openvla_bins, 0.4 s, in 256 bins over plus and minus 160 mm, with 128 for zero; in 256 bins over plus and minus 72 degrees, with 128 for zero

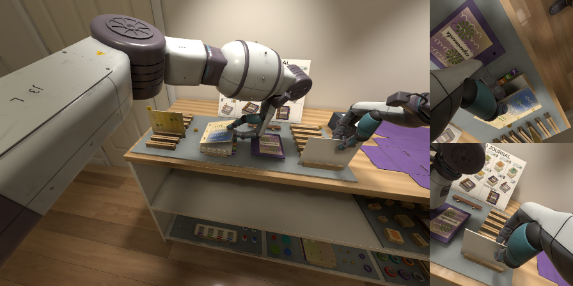R 383 -5 482, -15 70 70, 20 -67 71, 12, tips 22 42 153, 29 75 155, 6 74 155. L 67 -53 615, -93 14 33, -30 -79 -54, 0, tips 21 -49 153, 30 -67 154, 6 -68 154. Base. Camera 414, 0 -79 -61

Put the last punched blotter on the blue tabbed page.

128 128 128 128 128 128 11 129 131 129 128 123 128 128 124 128 128 128 128 128 128 128 0 127 136 131 128 123 130 128 126 129 128 128 128
